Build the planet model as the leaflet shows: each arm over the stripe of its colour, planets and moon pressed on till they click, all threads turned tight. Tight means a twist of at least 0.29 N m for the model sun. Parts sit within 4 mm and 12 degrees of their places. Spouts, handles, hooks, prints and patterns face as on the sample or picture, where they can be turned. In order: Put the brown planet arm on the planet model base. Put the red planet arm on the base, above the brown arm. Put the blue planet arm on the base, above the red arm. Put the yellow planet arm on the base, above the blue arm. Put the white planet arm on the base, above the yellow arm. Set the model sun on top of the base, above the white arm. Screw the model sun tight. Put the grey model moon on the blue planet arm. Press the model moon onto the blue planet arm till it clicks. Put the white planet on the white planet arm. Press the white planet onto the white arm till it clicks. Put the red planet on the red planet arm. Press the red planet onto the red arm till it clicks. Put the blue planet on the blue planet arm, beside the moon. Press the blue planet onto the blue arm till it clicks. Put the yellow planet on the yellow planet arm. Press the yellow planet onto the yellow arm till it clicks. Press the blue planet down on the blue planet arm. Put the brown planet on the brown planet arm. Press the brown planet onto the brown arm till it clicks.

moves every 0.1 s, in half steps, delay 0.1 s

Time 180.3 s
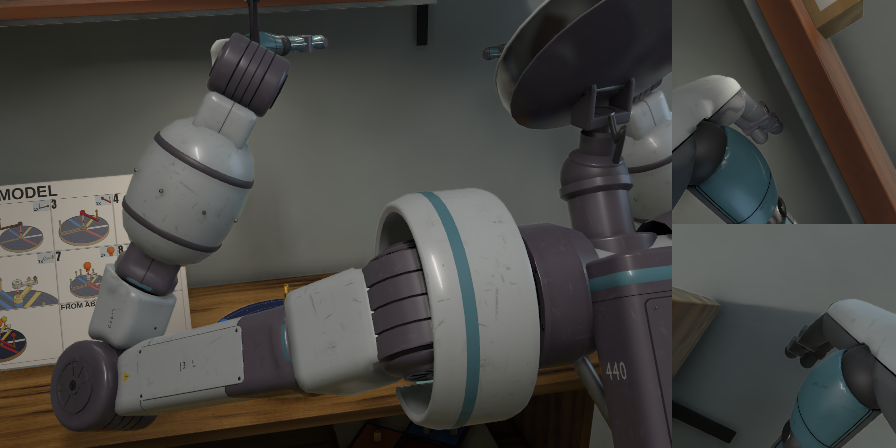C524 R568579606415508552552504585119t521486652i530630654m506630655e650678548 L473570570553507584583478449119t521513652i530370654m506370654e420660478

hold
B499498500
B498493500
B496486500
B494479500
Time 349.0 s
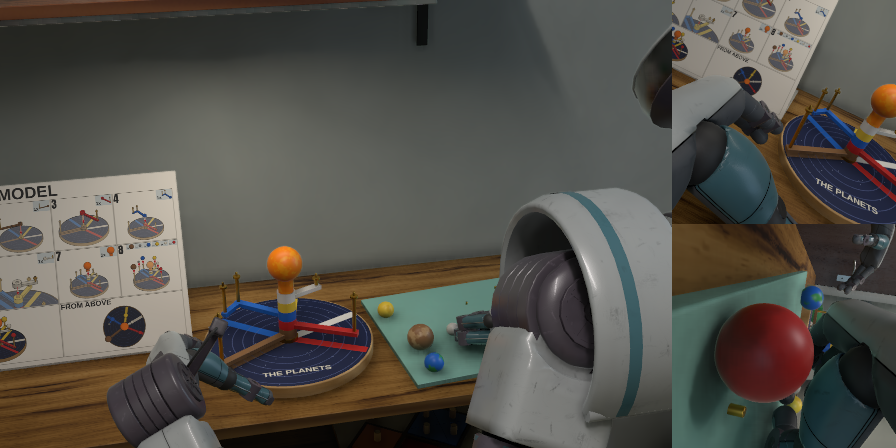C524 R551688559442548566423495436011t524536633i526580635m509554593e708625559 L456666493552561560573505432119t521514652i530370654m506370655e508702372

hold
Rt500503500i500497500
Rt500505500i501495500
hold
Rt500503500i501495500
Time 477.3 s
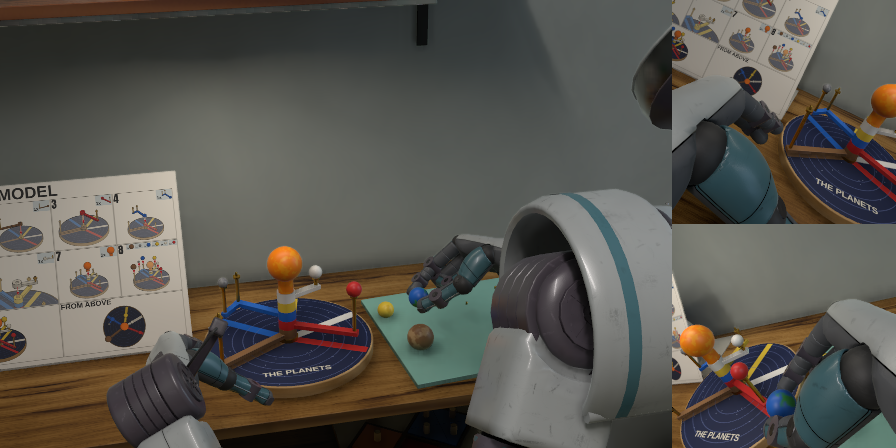C524 R526656534420557480477501597013t522533653i523580655m509554583e680657559 L456666493552561560573505432119t521514652i530370654m506370655e508702372

R419432535500478500500t501508499e447432535
R411442538500476500500t501509498i501491498m500500498e442438530
R405454539499476502500e436442524
R402462542501478503500e432444520
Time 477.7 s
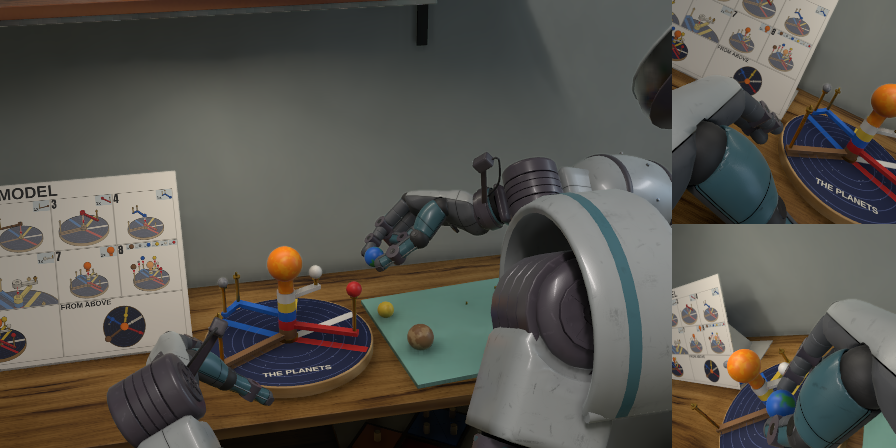C524 R508643541425557466460502592013t521534653i523579655m509555580e668642567 L456666493552561560573505432119t521514652i530370654m506370655e508702372

R399474543502478501500m500501499e428450515
R398482544500478500500e424454510
R395490545499480502500e419458506
R395498545501480503500e415460501
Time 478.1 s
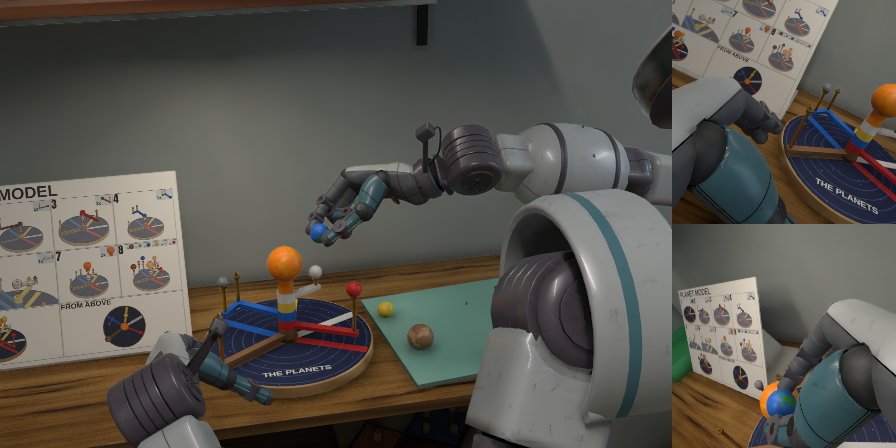C524 R487637549432557454445502584014t521534653i523579655m509556579e653630570 L456666493552561560573505432119t521514652i530370654m506370655e508702372

R396512543502478501500
R396524543500478500500
R402540542500480500500
R411556538502482501500
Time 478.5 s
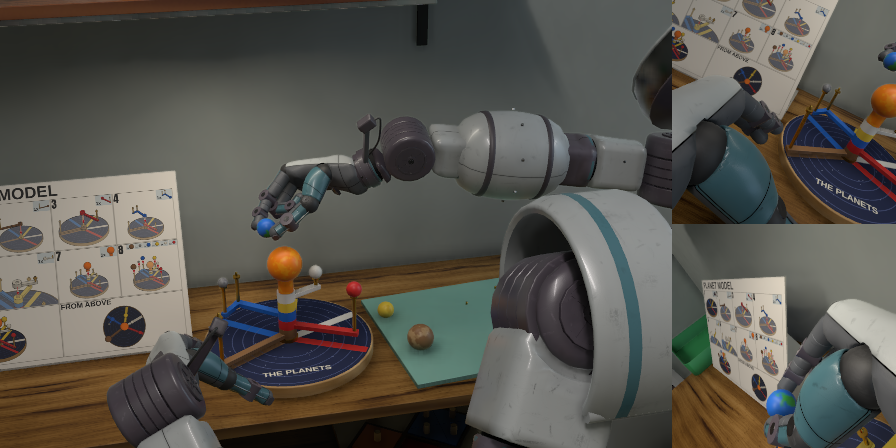C524 R466639557440556443432502573014t521534653i523579655m509556579e633622569 L456666493552561560573505432119t521514652i530370654m506370655e508702372

R436576529502484501500e425546470
R461582517499486502500e451530477
R484556509e478512490
R496522503e494502499
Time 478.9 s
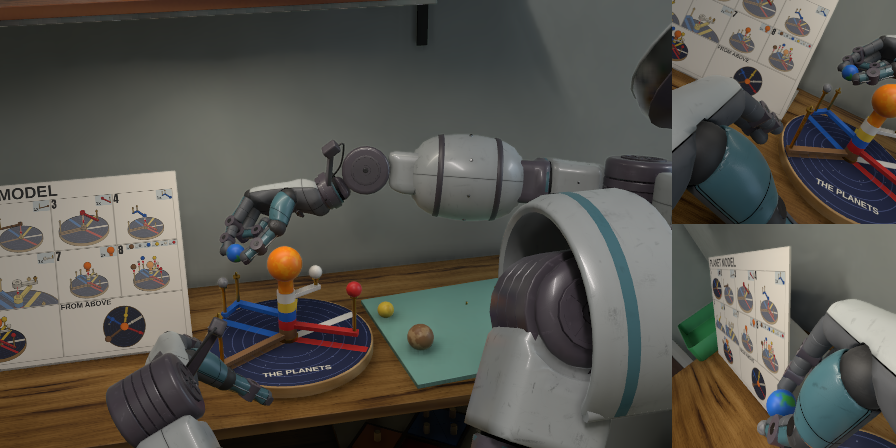C524 R454652562447556436424502564014t521534653i523579655m509556579e617629564 L456666493552561560573505432119t521514652i530370654m506370655e508702372

R502504501503500499500e502498501
Rt501506499i501493498e500498500
R500502500t501503499i501496499m500499501
R500504500m500499503
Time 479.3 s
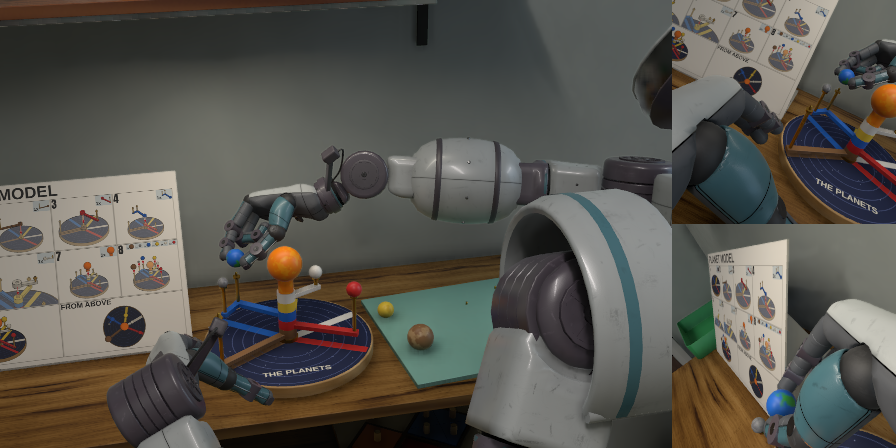C524 R454654562448556436423501564014t522534653i523579655m509556579e616629563 L456666493552561560573505432119t521514652i530370654m506370655e508702372

R500510500m500499503
R498518499i500496499m500500503
R498518499
R500512500
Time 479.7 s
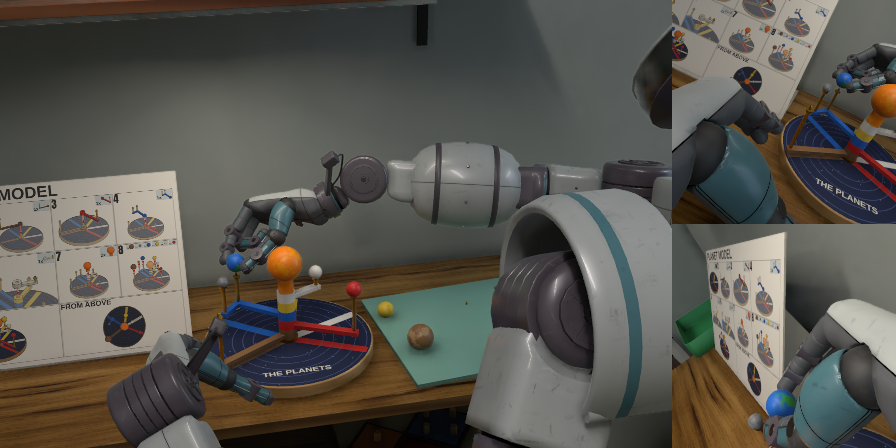C524 R454657562448556436423501564014t522533653i523580655m509555582e616631563 L456666493552561560573505432119t521514652i530370654m506370655e508702372

R500504500
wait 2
R500500500
hold
R500504500
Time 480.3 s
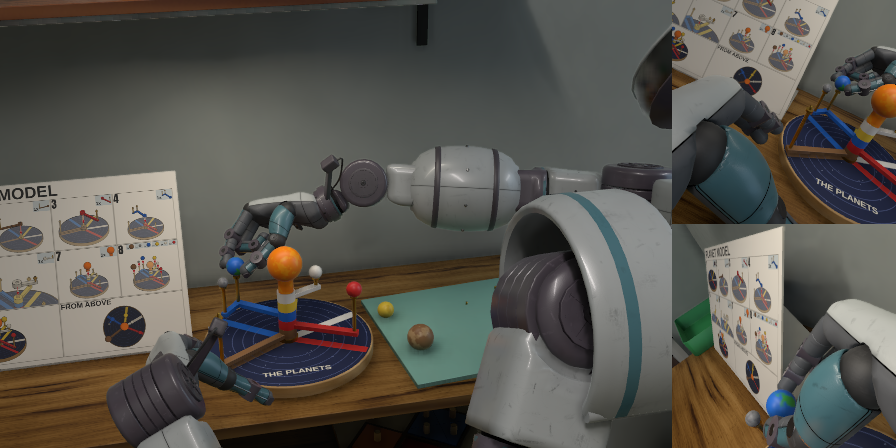C524 R454658562448556436423501564014t522533653i523580655m509555583e616632563 L456666493552561560573505432119t521514652i530370654m506370655e508702372

R500506500
R500506500
hold
hold
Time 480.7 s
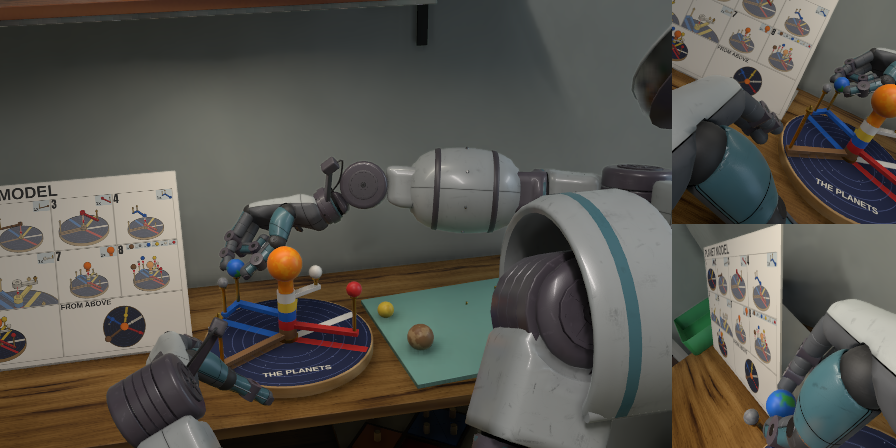C524 R454659562448556436423501564015t522533653i523580655m509555583e616632563 L456666493552561560573505432119t521514652i530370654m506370655e508702372

Rt500502500i500498500
R500502500t499500500i500499500
Rt500499500i500501500
hold
R500502500t500499500i500501500
R500498500t500499500i500501500
R500486500t500495500i499505500
R500474500t500494500i499508500m500499504e500480504
R500478500t500496500m500498505e503482504
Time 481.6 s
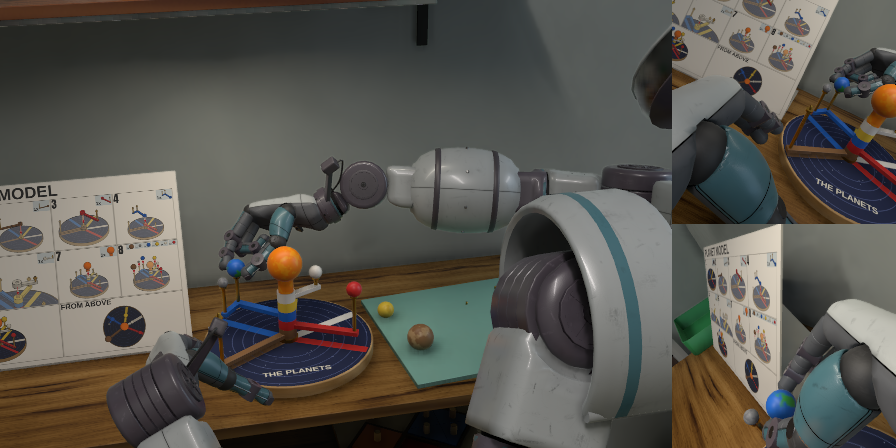C524 R454658562448556436423501564019t522530653i523583655m509555583e616632563 L456666493552561560573505432119t521514652i530370654m506370655e508702372

Rt500499500m500499505e499492502
Rm500499504
Rt500501500m500500503
Rt500503500i501496499m500501504
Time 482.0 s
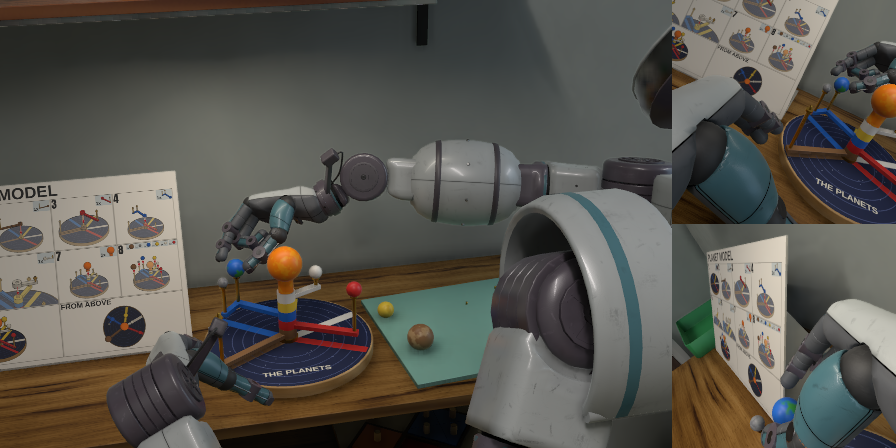C524 R454655562448556436423501564025t522526653i522589655m509553589e616630563 L456666493552561560573505432119t521514652i530370654m506370655e508702372

Rt500506500i501492499
Rt500508500i501490500
Rt500510500i500496500
Rt499503500i500496500
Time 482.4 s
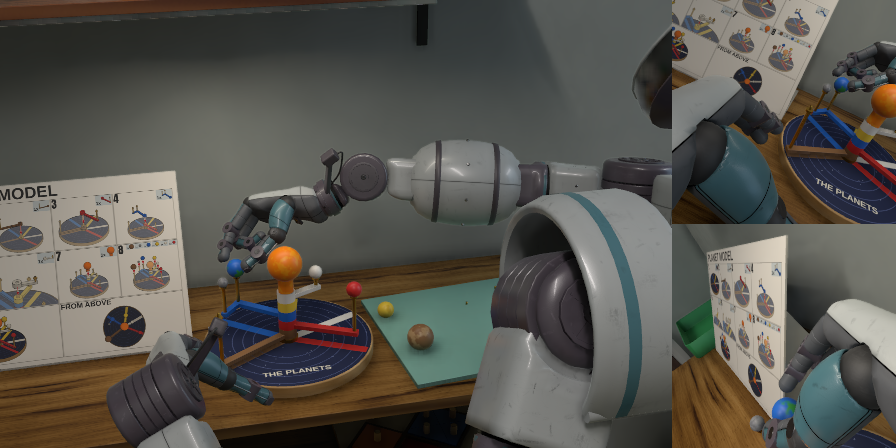C524 R454655562448556436423501564016t522532653i523582655m509554593e616630563 L456666493552561560573505432119t521514652i530370654m506370655e508702372

Rt499503500i500497500
Rt500502499i500497499
Rt501513496i502488496m500500497
Rt502522493i503480493m500499496
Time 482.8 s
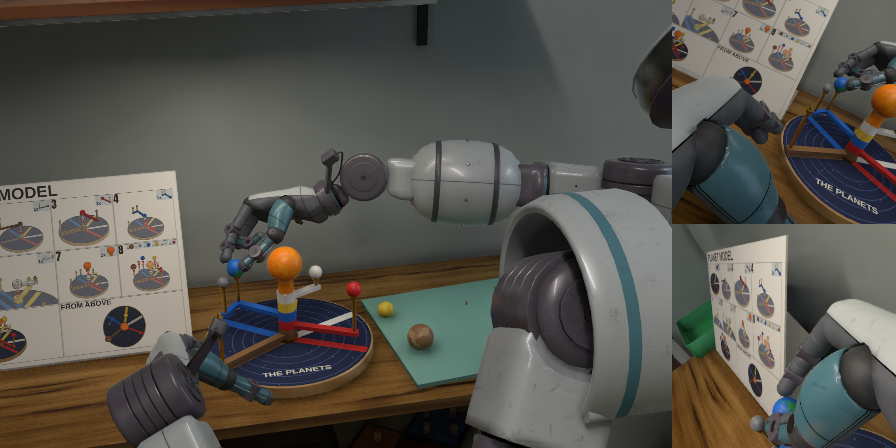C524 R454655562448556436423501564009t521537653i523578655m509554593e616630563 L456666493552561560573505432119t521514652i530370654m506370655e508702372

Rt502518495i503485495m500499496
Rt500517494i502486495m500500496
R501510503t499512495i502488495m500500496
R502514505t499512496i502488496m500500496
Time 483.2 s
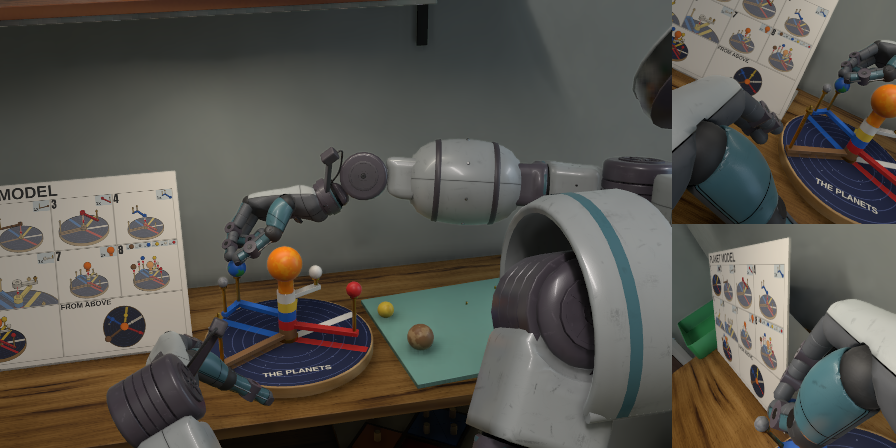C524 R453655562448556436423501564000t525550650i525567651m509554588e616629563 L456666493552561560573505432119t521514652i530370654m506370655e508702372

R503518506t498507498i501492498m500500496
R503520504t497503499i500496499m500500496
R503524504t497500500i499500500m500500496
R502528505t497497501i499502501
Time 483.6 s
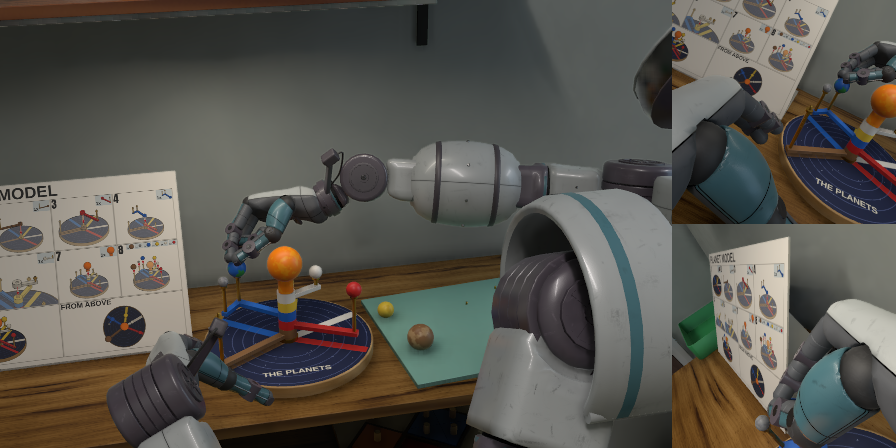C524 R453655561447556436423500564000t525550650i526566652m509554583e616630563 L456666493552561560573505432119t521514652i530370654m506370655e508702372

R502528505t496497502m500501498
Rt496496502i499504502
Rt496496502i499505502m500501502
Rt496496501m500500504
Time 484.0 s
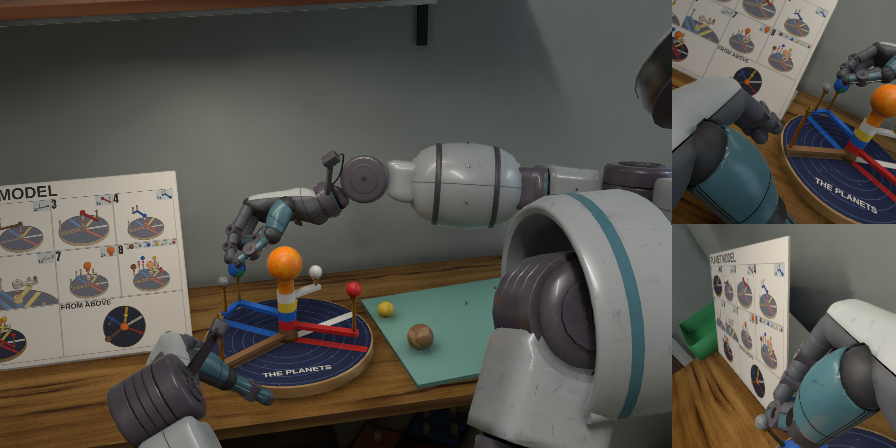C524 R453655561447555436423500564000t526548651i526567652m509555580e616631563 L456666493552561561573505432119t521514652i530370654m506370655e508702372

R502522505i498504501m500500504
R501510503t495494500i498507501m500499505
R501500503t495488501i497513502m500500507
R501498503t496486501i498515501m500500503
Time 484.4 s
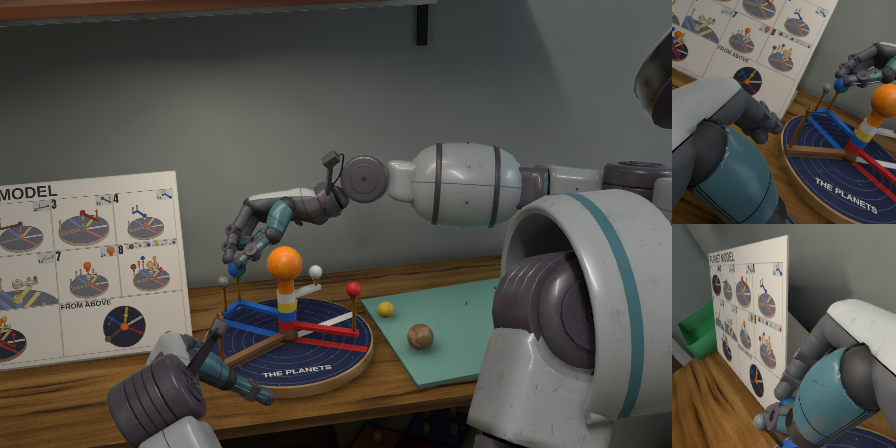C524 R454655562447556436423501564000t525543653i525573654m509555585e616631563 L456666493552561560573505432119t521514652i530370654m506370655e508702372

Rt497489500i498511500m499500503
Rt499494500m499500503
R502496501
R515480515m500500503
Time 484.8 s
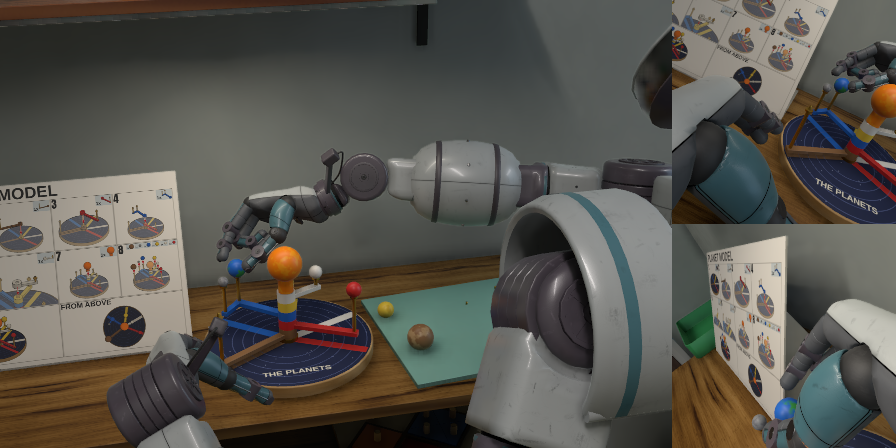C524 R454655562448556436423501564022t521529653i522588655m508554590e616630563 L456666493552561560573505432119t521514652i530370654m506370655e508702372

R533466527e529484514
R564464533e561482522
R588472530i500499500e584490526
R602486531e597500524
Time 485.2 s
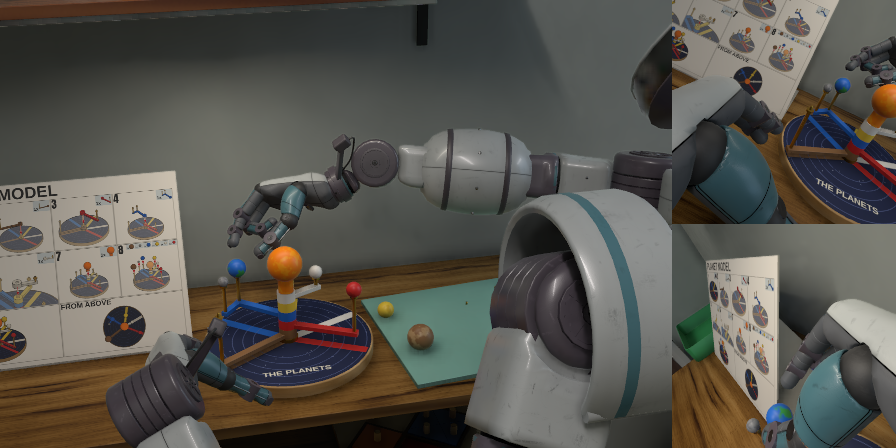C524 R458651566448556436423501564024t521528653i522589655m508554593e623627566 L456666493552561560573505432119t521514652i530370654m506370655e508702372

R605500526e598512517
R602514522e597520510
R600524521497496501500e594526504
R599534520
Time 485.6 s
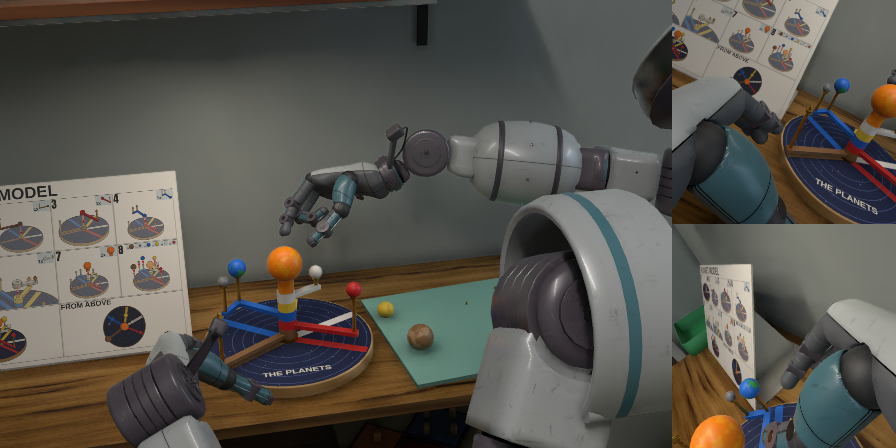C524 R482649572447557437424501565023t521528653i522588655m508554593e644628570 L456666493552560560573505432119t521514652i530370654m506370655e508702372

R595546518
R589556517
R584564517e575544484
R578572516500498500500e565544481
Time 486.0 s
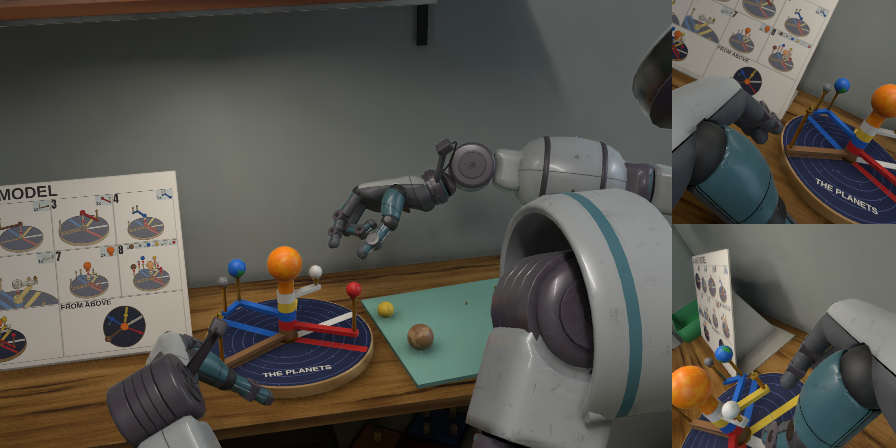C524 R503658576448556436423501564023t521528653i522588655m508554593e663636569 L456666493552561560573505432119t521514652i530370654m506370655e508702372

R569578511
R552582506
R534578500499498497500
R517548498
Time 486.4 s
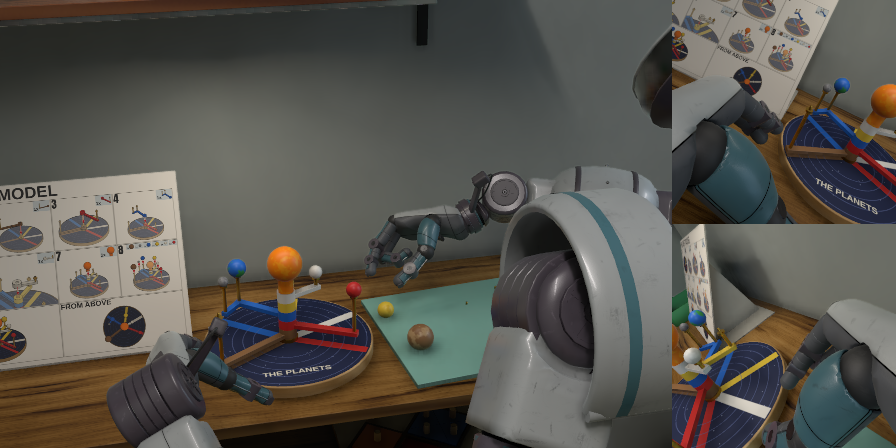C524 R517672578448556435422501563023t521528653i522588655m508554593e676647564 L456666493552561560573505432119t521514652i530370654m506370655e508702372

hold
R500500500
hold
R498502499
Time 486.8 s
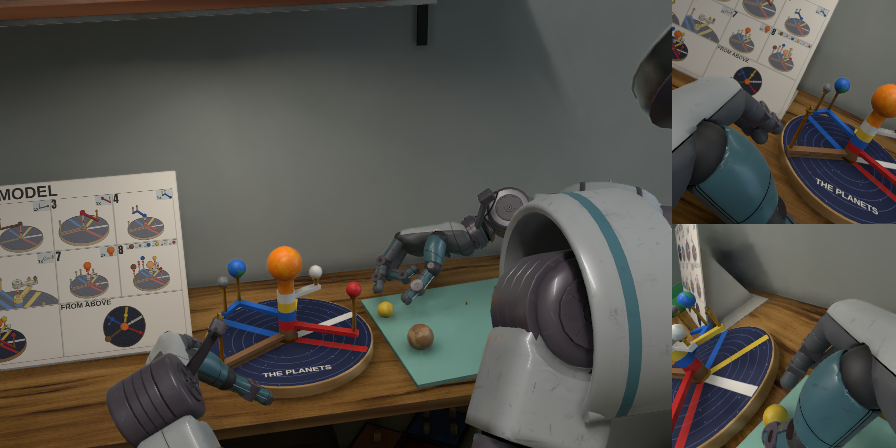C524 R520680578449556435422502562023t521528653i522588655m508554593e677651562 L456666493552561560573505432119t521514652i530370654m506370655e508702372

R493514492e496502500
R486528483e492510498
R483532481e488514498
R486526483e490512497
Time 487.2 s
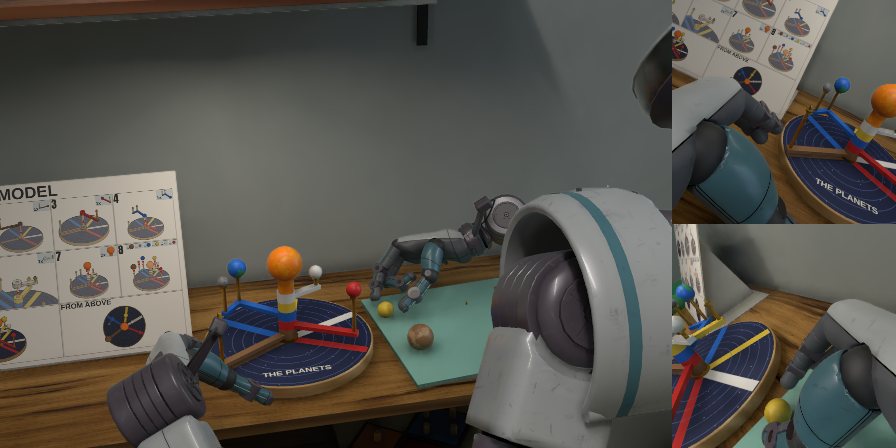C524 R519683576449556435422502563023t521528653i522588655m508554593e676651562 L456666493552561560573505432119t521514652i530370654m506370655e508702372

R493514492e496506498
Re500502500
hold
hold
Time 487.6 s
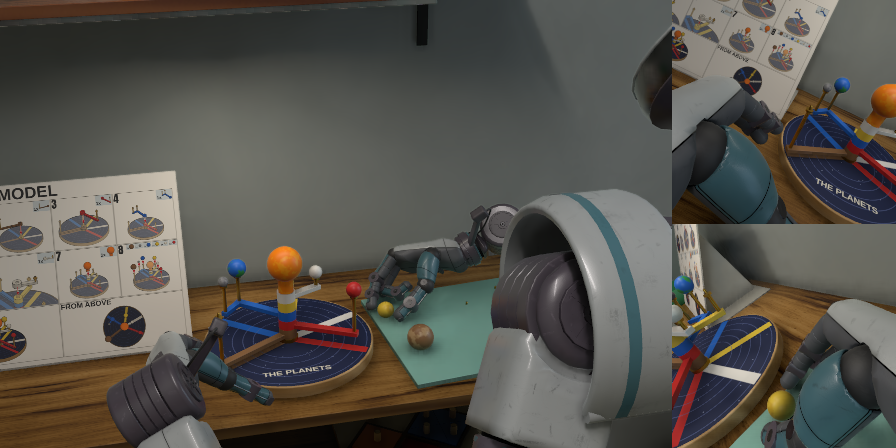C524 R517686574449556435422502562023t522528653i522588655m508554593e675653562 L456666493552561560573505432119t521514652i530370654m506370655e508702372

Rt499502500i500498500
Rt499505500i500495500
hold
Rt499505500i501494500
Rt499505500i501495500
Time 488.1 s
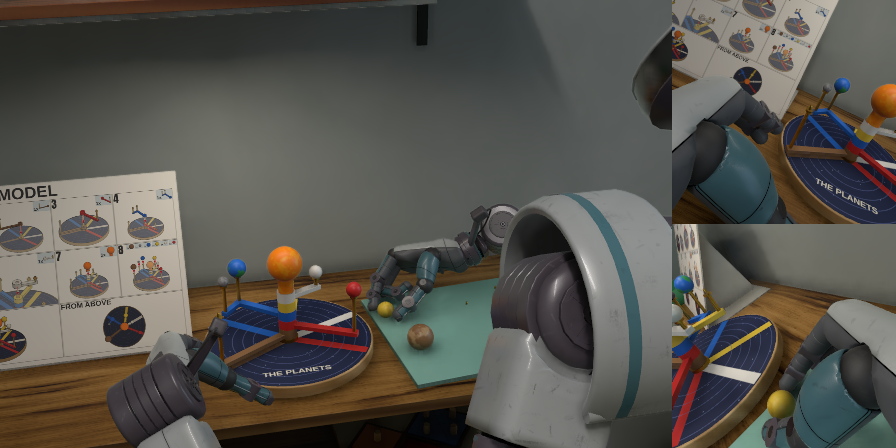C524 R517687574449556435422502562017t522531654i523584655m508554593e675653562 L456666493552561560573505432119t521514652i530370654m506370655e508702372

Rt499505500i501495500
Rt499506500i501495500
Rt499503499i500498499
Rt499506498i500495498m500500498
Rt499509497i500492497m500499496
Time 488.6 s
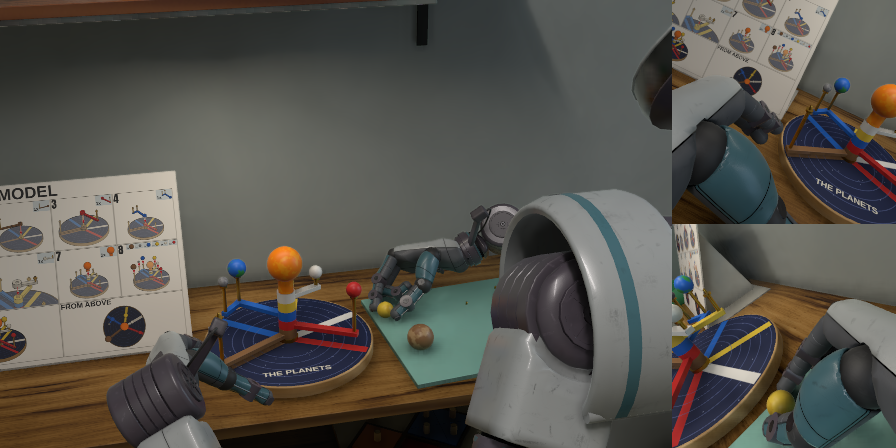C524 R517687574449556435422502562012t523535654i524580655m508554593e675653562 L456666493552561560573505432119t521514652i530370654m506370655e508702372

Rt499505498i500495499
Rt499504499i500497500m500500496
Rm500500496
Rm500500496
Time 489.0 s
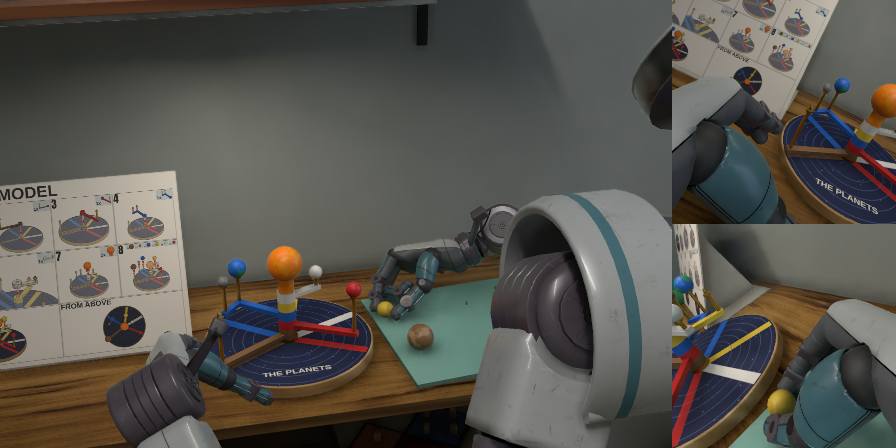C524 R517687574449556435422502563011t522535653i523579655m508554589e675653562 L456666493552561560573505432119t521514652i530370654m506370655e508702372

Rm500501497
hold
hold
R500498500
R500496500
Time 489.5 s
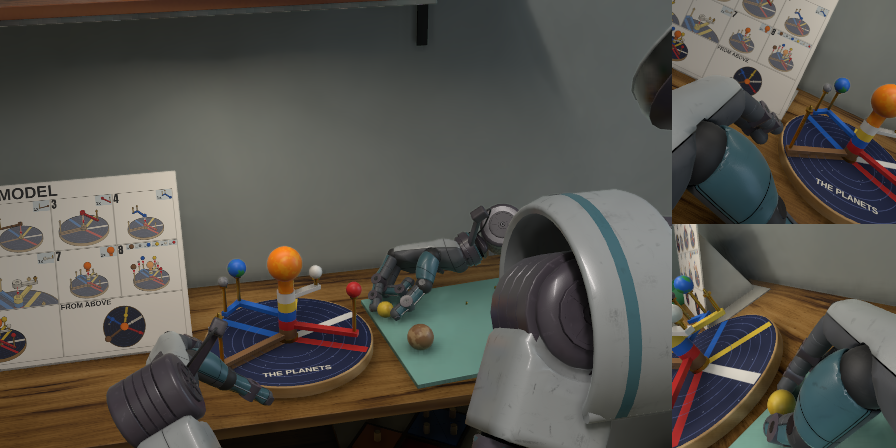C524 R517687574449556435422502563012t522535653i523580655m509555584e675653562 L456666493552561560573505432119t521514652i530370654m506370655e508702372

R500492500
R500488500
R500490500
hold
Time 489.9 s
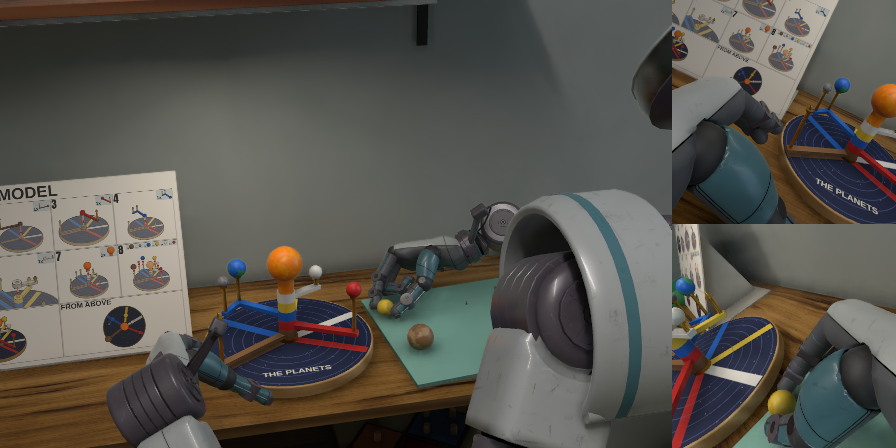C524 R517685574449556435422502563012t522535653i523580655m509555584e675652562 L456666493552561560573505432119t521514652i530370654m506370655e508702372

hold
R497476501
R492450502e496470511
R477424501t501504499i501495498e482454520
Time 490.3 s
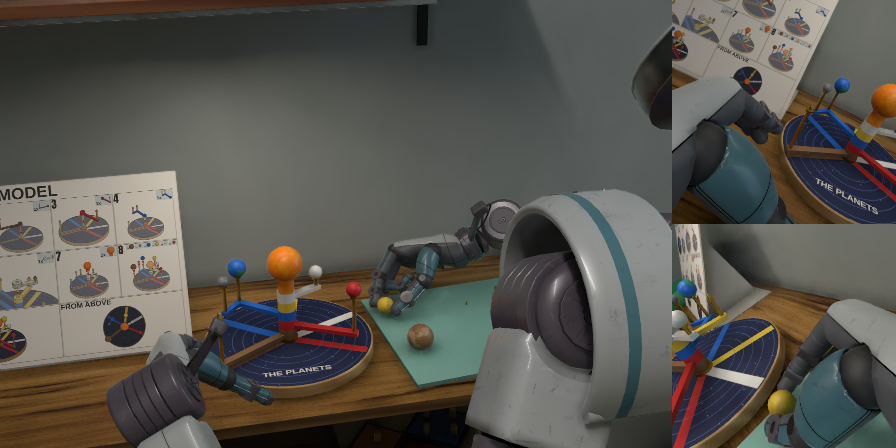C524 R517683574449556435422502563012t521535653i523580655m509555584e675651562 L456666493552561560573505432119t521514652i530370654m506370655e508702372

R460410498e467446523
R444408494e452444524
R433414493i500497499e440444522
R422428492e429452518
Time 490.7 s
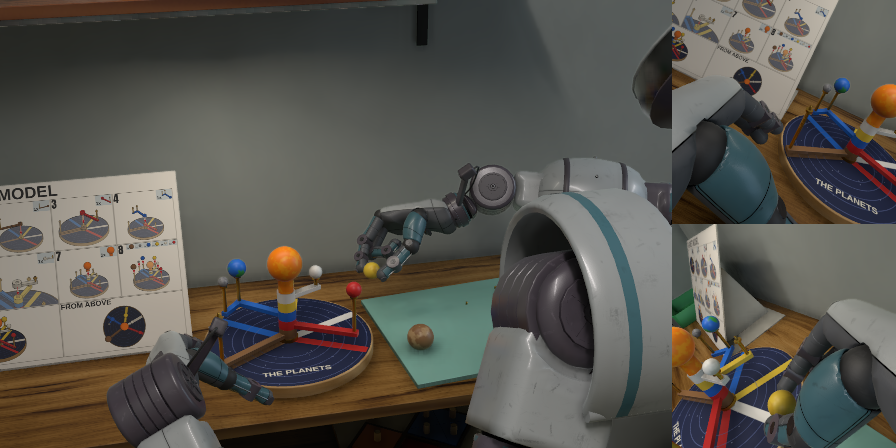C524 R509665574449556435422502563012t522535653i524579654m509555584e668640567 L456666493552561560573505432119t521514652i530370654m506370655e508702372

R413438493e417458514
R403458490e408470506
R398478490t501505499i501495499m500500499e402480499
R409506491t501506499i501494499m500500498e411500492
